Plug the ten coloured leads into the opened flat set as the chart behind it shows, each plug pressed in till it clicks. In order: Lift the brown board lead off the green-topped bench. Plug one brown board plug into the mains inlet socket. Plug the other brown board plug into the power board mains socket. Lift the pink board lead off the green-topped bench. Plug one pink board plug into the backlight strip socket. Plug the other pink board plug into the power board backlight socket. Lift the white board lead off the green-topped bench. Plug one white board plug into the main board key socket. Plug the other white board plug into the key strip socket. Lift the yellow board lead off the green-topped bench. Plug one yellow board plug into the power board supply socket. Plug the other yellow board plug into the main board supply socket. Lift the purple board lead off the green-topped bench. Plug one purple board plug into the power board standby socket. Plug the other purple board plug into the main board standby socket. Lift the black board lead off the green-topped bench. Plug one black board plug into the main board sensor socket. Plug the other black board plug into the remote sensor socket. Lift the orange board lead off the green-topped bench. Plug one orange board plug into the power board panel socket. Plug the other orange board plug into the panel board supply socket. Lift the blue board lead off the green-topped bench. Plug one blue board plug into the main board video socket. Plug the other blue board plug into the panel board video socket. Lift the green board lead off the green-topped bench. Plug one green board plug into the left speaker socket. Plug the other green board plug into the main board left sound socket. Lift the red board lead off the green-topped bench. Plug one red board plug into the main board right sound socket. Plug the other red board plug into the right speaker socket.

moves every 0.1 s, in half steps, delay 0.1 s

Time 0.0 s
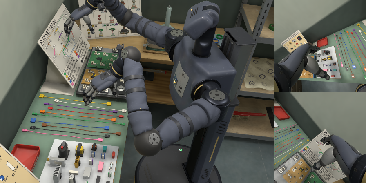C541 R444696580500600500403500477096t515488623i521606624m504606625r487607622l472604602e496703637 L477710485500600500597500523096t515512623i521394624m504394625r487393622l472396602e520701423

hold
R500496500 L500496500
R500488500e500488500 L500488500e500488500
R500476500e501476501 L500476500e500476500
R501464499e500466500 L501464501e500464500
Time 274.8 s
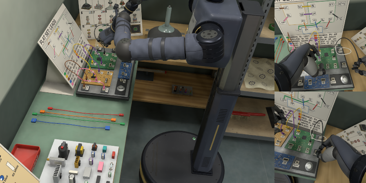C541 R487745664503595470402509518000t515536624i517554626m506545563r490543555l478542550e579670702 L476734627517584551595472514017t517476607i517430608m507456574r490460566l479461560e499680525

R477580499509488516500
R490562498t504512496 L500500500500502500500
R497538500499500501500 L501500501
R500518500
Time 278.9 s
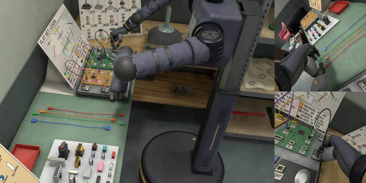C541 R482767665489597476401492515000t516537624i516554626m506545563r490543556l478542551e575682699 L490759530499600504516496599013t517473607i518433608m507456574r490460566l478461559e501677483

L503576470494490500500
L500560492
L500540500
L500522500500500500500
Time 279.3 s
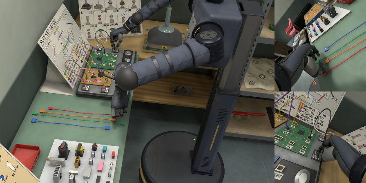C541 R482767665489597476401492515000t516537624i516554626m506545563r490543556l478542551e576682699 L491775524500600500510500600013t517473607i518433608m507456574r490460566l478461559e502685485

Rt502521492r500500499
hold
hold
L499500501
Rt501516495i503483493 L499502501
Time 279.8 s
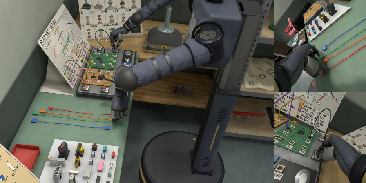C541 R482767665489596476401492515000t516537624i516554626m506545563r490543556l478542551e575682699 L491777524500600500510500600013t517473607i518433608m507456574r490460566l478461559e503686485

Rt500506498i501494498 L497512503
Rt500499500i500501500 L496524501
Rt500498500i500502500 L497530503
Rt500497500i499503500 L499528501
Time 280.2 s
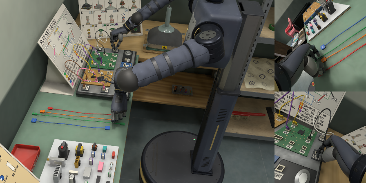C541 R483768665489597476401492515001t516535625i516556626m506545563r490543556l478542551e575682699 L490781525500600500510500600013t517473607i518433608m507456574r490460566l478461559e503688487

Rt500496500i499504500 L500520500
R500500500t500491500i499511499m500498503r500498504l501498503 L500512500
Ri499509499m500499504r500499504l500499503 L500506500
Rt499498500i499505500m500499508r500498507l500499504 Li499500500
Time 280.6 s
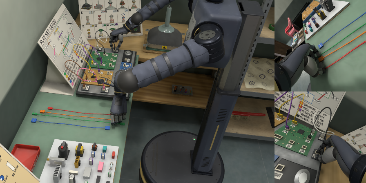C541 R483768665489597477401492515012t516527625i515565625m506543566r490542559l478541554e575682699 L490784525500600500510500600013t517473607i518433607m507456574r490460566l478461559e503690488

Ri500501500r500499504
Rm500500503r500500503
R499498501t500499500i500500499m500500502r500500502l501500502 Lt500496500i500503501
R501486507t500499500i500501500m500500502r500500502 Lt500495500i500504501
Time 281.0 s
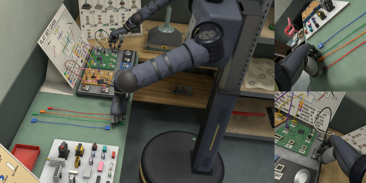C541 R482768665489597476401492515012t515528625i515566625m506543571r490541563l478540556e575682699 L490784525500600500510500600012t517473607i517433607m507456574r490460566l478461559e503690488

R502470514m500500502r500500502
R503450521m500501502r500500502l500500501 Li500499500
R507432526i500499500 Lt500498500
R510416529l500499501
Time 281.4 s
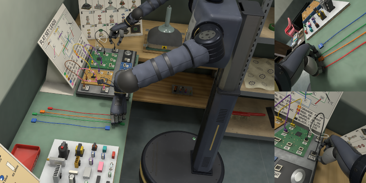C541 R483758669489597477401492515013t515527625i515567625m506544574r490541566l478540558e579675701 L490784524500600500510500600008t517468607i517434607m507456574r490460566l478461559e503690488

R513408529 Lt500498500
R512410522 Lt500498500
R508416512l501500501
R501432489 Lt500498500
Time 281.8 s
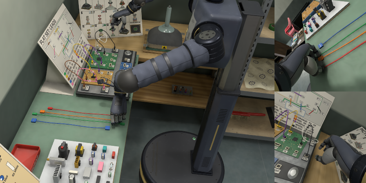C541 R486738674489597477401492515013t515527625i515566625m506544574r490541566l479539559e586664703 L490784525500600500510500600006t518466607i518434607m507456574r490460566l478461559e503690488

R496452466499500499500
R489472440
R483486418496498498500 Lt500501500
R480494405e453528496 Lt500502499i500501500m500500499
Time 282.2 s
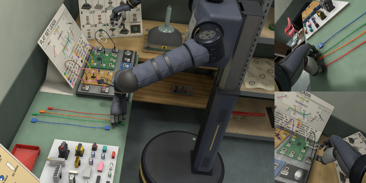C541 R484731662490596475401493515013t515527625i515566625m506544574r490541566l479539560e584665703 L490784525500600500510500600005t518465607i518434607m507456574r490460566l478461559e503690488

R481500401499498499500e444534491 L500498500t500501500i500502501m499500500
R480500400499498499500e438536488 L501494501t500498500i500504501
R481502398496498498500 L501488501i500504501
R480500400 L500480500i501505500
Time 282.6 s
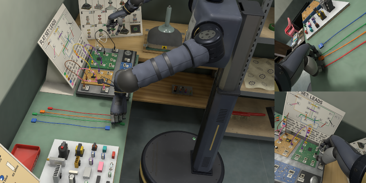C541 R479731640491596473401494514013t515527625i515566625m506544574r490541566l479539560e571673700 L490782525500600500510500600003t518464607i518436608m506457574r490460566l478461559e503689487

R483500400499498499500 L500472497i501505500
R481500398497498497500 L500462497i501505500
R480500400 L501448499t500504500i500505500
R480500400497500500500e422536452 L503424500500500503500i500505500
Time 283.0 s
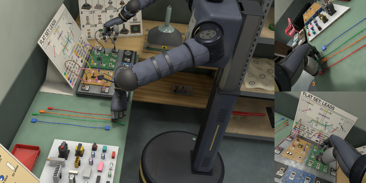C541 R475731618493596472401496513013t515527625i515566625m506544574r490541566l479539560e554684692 L490774525500600500510500600000t518464607i519442608m506457574r490460566l478461559e502684485

R481500401497498500500 L503402500501500507500i500505500
R483500400499498499500 L506388500501500510500i501506500
R483500400497498497500 L507382499499500511500t500497499i500502498e489412485
R481500398 L507380499499500511500t500497500i500503499e487386498
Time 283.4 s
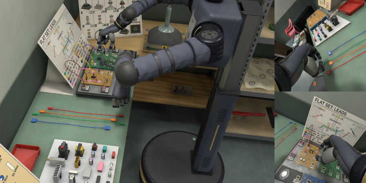C541 R471731596494595470401498511013t515527625i515566625m506544574r490541566l479539560e538691679 L491751524492600501510500599000t518467606i519448608m506457574r490460566l478461559e501669479

R481500401497500500500 L506380500501500510500t500495500e496380501
R481500401497498500500 L507380499501498510500t500495500e506384500
R483500400497498500500 L507380499501498510500i500501500e515382502
R481500398497498500500 L503380500501500510500t500495500e525384501
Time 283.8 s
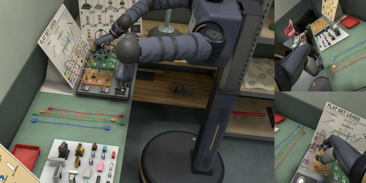C541 R467731574496595468401499510013t515527625i515566625m506544574r490541566l479539560e525695662 L492724524484599502510499600000t517462607i519448608m506457574r490460566l478461559e502644479

R483500403499500499500 L497382500499500511500t500495500e534390499
R486498421499500499500 L487384501501500513500t500498498i500503498e541400495
R490498444497500500500 L477386502501500513500t501496497i501506497m501500498r500499498l501500498e548406497
R495500470 L469388504501500516500t501494496i502508496m501500497r500500497e548420494
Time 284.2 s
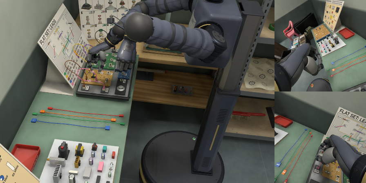C541 R464731557497594466401500510013t515527625i515566625m506544574r490541566l479539560e518697647 L489699524474597503510500600000t517460606i519449608m506457573r490460565l479461559e511621478

R498500486 L464388505501500516500m500500497r500500497l501499497e552422499
R499500496 L463388504501500516500m500500497r500500497e552432499
L463392504501500516500m500500497r500500497l501500498e545448497
L469412501502500514500i498504497m500500497r500500497l500500498e542454502
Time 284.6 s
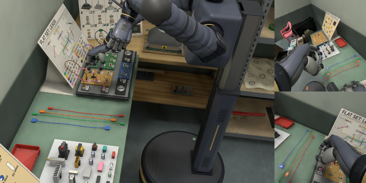C541 R463731555496594466401500510013t515527625i515566625m506544574r490541566l479539560e517697645 L480674525463593504510500599000t517459606i523450608m506457569r490460561l479460556e521607477

L477436502501500510500m500500497r500500497l500500498e535460506
R500500500 L487458501500500506500i498505496m500500497r500499497l500500498e521478505
L493476501501500504500m500500497l500499498
L494490500i501506496m500500497r500499498l500499498
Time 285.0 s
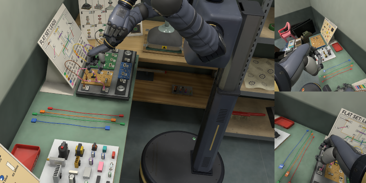C541 R463731555496594466401500510013t515527625i515566625m506544574r490541566l479539560e517697645 L477664525458591504510500599000t517459606i519449608m506456565r490459558l479460553e527601478

Lm500499498
Lr499499499l500499499
Lm500499499r499499499
L501502501
L503518500499500499500t501497498i500502497m500500502r500500502l500500501
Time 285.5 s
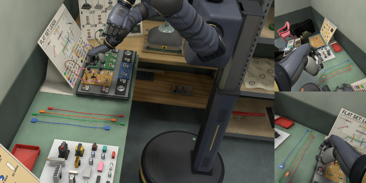C541 R463731555496594466401500510013t515527625i515566625m506544574r490541566l479539560e517697645 L476664525458591505510499599000t517459606i520449608m506455563r490458556l478458551e527602477

L504538499499500496500t501502500i500496499m500501506r500501504l501502503
L507562499499500493500t501506501i499492500m500503508r500502508l501502507
L510586499499500490500t500506501m500501508r500501506
L510604499498500489500m500499506r500500504e459534518
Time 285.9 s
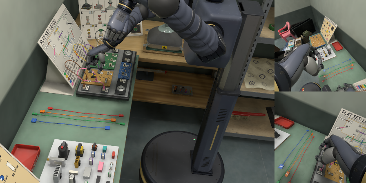C541 R463731555496594466401500510013t515527625i515566625m506544574r490541566l479539560e517697645 L478674525462592504510500599000t518462606i519443608m506458570r490460563l479461556e521606479

L513612499499500487500m500500502r500500502l500500502e455540522
L513616499499500487500m500499501e452548521
L514616498499500487500r500500501e453554523
L514616498499500487500
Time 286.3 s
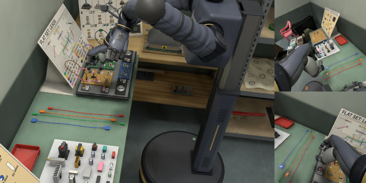C541 R463731555496594466401500510013t515527625i515566625m506544574r490541566l479539560e517697645 L481699525470595503510500600001t517465606i519441608m507457574r490460566l479461559e511616484

L513616499499500487500
L513616499498500486500e453592510
L514616498498500486500e457602503
L516616497499500484500e468606497
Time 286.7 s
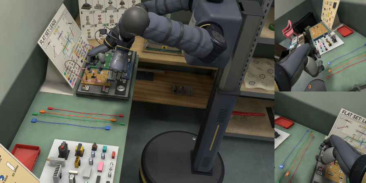C541 R463731555496594466401500510013t515527625i515566625m506544574r490541566l479539560e517697645 L484725525481598501510501600001t517465606i519441608m507456574r490460566l479461559e501635487

L516616497499500484500e476600506
L517616498499500484500e484608501
L518614500499500484500e488604505
L516616499499500484500e498606504
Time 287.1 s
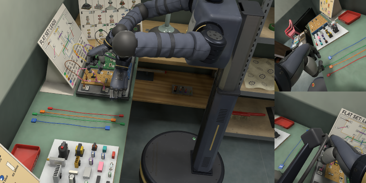C541 R463731555496594466401500510013t515527625i515566625m506544574r490541566l479539560e517697645 L488751524493600501509500600001t517465606i519441608m507456574r490460566l479461559e497658488

L511612498499502487500e505602506
L509592498
L503564500e508554506
L500538500e509540498
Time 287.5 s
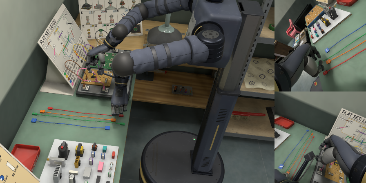C541 R463731555496594466401500510013t515527625i515566625m506544574r490541566l479539560e517697645 L490773524500600500510500599001t517465606i519441608m507456574r490460566l479461559e499676490

L500520500e507526493
Le503510497
hold
L500500500
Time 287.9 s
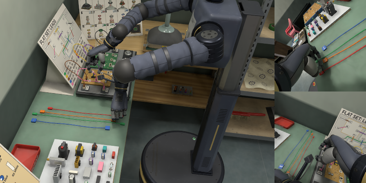C541 R463731555496594466401500510013t515527625i515566625m506544574r490541566l479539560e517697645 L490777524500600500510500599001t517465606i519441608m507456574r490460566l479461559e499679489

hold
hold
L493502501t500498499i500503499r500500499
L481506503t500498500i500502500r500500501
L470512505500498500500t500498499i500502499r501500500
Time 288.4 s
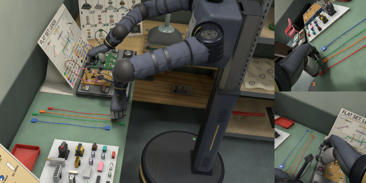C541 R463731555496594466401500510013t515527625i515566625m506544574r490541566l479539560e517697645 L488777524500600500510500599000t517464606i519443608m507456574r490460566l479461559e499679490

L464518508t501496498i501503498m500500497r500500498l500500498
L474522507t500501500i500501500m499500500r500500499l500501500
L487526504t500499500i500502500m500500499l500500499
L496522501t500501501i500498501m500500502r500500501l500500501
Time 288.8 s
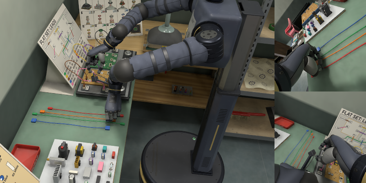C541 R463731555496594466401500510013t515527625i515566625m506544574r490541566l479539560e517697645 L483782525500600500509500600000t518463605i519444607m506456573r490460565l478461559e500683493

L497514500t500501501i500498501r500500501
L500506500t500501501
L503502503
L501500507
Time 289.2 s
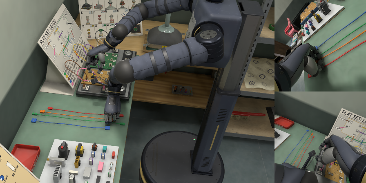C541 R463731555496594466401500510013t515527625i515566625m506544574r490541566l479539560e517697645 L483784526500600500509500600000t518463606i519443608m506456574r490460566l478461559e500684494

L501502510i499500500
L501502510
L500500508
L501500507i500501500
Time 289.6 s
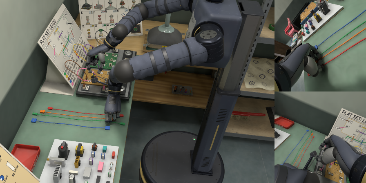C541 R463731555496594466401500510013t515527625i515566625m506544574r490541566l479539560e517697645 L483784528500600500509500600000t518463606i518442608m506456574r490460566l478461559e500684496

hold
L500494500
L500486500
L503478497
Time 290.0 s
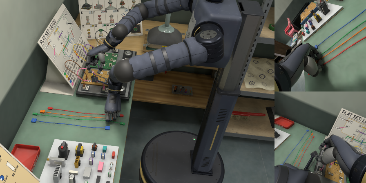C541 R463731555496594466401500510013t515527625i515566625m506544574r490541566l479539560e517697645 L483783528500600500509500600000t518463606i518443608m506456574r490460566l478461559e499683496

L510474496
L520476493500502500500
L529482490
L529488490500502500500
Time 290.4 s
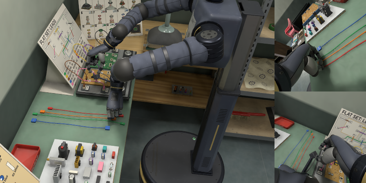C541 R463731555496594466401500510013t515527625i515566625m506544574r490541566l479539560e517697645 L487778527500600500510500599000t518463606i518443608m506456574r490460566l478461559e499680492

L522492494500502500500
L513496496
L507498499
hold
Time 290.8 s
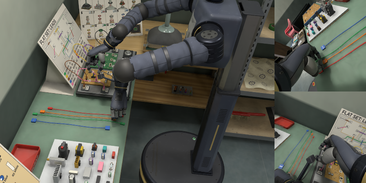C541 R463731555496594466401500510013t515527625i515566625m506544574r490541566l479539560e517697645 L490777526500600500511500599000t518463606i518443608m506456574r490460566l478461559e499679490

hold
L501500499
hold
L500502500t500504500i500495500
L501512504500496500500t500507501i499493500
L501520507500494500500
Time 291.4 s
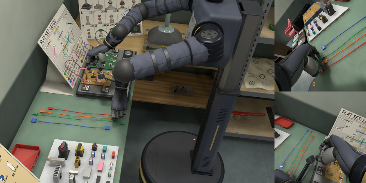C541 R463731555496594466401500510013t515527625i515566625m506544574r490541566l479539560e517697645 L490778526500600500510500599004t518467607i518439608m506456574r490460566l478461559e499680491

L503516506500494500500t500503500
L501508501
L500514500
L500524500
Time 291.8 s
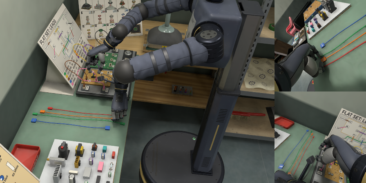C541 R463731555496594466401500510013t515527625i515566625m506544574r490541566l479539560e517697645 L491781527500600500507500600009t518470607i518436608m506456574r490460566l478461559e500683492

L500522500
L500512500
hold
hold
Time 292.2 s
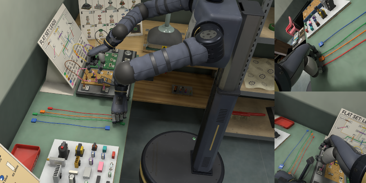C541 R463731555496594466401500510013t515527625i515566625m506544574r490541566l479539560e517697645 L491784526500600500507500600009t518470607i518436607m506456574r490460566l478461559e500685493

hold
L497504503t500495500i501504501
L496504504
Li500505501
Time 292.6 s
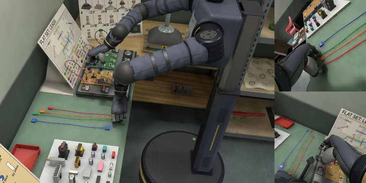C541 R464731555496594466401500510013t515527625i515566625m506544574r490541566l479539560e517697645 L490784526500600499507501600005t517467607i518437608m506456574r490460566l478461559e500685494

L497504505t500500499i500501500
Li500503499m500500499
Lt501497498i501505498m500500497r500500497l501500498
Lt501495497i501507497
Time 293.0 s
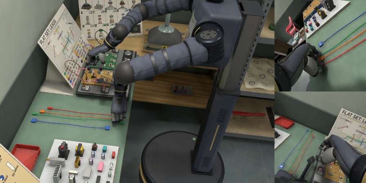C541 R463731555496594466401500510013t515527625i515566625m506544574r490541566l479539560e517697645 L490784527500600500507500600004t518466606i518438607m506456573r490460565l478461559e500685494

Lm500500497r500500497l501499497
Lm500500497r500500497
Lm500500497r500500497l501500498
L500504500m500500497r500500497l500500498
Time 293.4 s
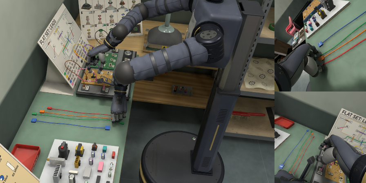C541 R463731555496594466401500510013t515527625i515566625m506544574r490541566l479539560e517697645 L490784527500600500507500600003t518466605i518439607m506456569r490460561l479460556e500685494

Lm500500497r500500497l500500498
hold
Lt500495498m500500497r500499498l500499498
L501500501
L501498501
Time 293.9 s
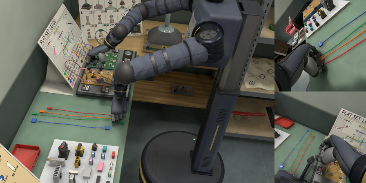C541 R463731555496594466401500510013t515527625i515566625m506544574r490541566l479539560e517697645 L490784527500600500507500600004t518466605i518439607m506456565r490459558l479459553e500685494

L500496500i501506498m500499498r499499499l500499498
L500492500
L500488500
L500484500r500499499
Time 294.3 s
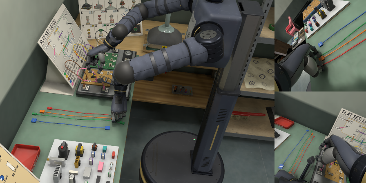C541 R463731555496594466401500510013t515527625i515566625m506544574r490541566l479539560e517697645 L490783527500600500507500600004t518466606i518439607m506455563r490458557l478458551e500684493

L500478500
L500474500
L500468500
L500464500
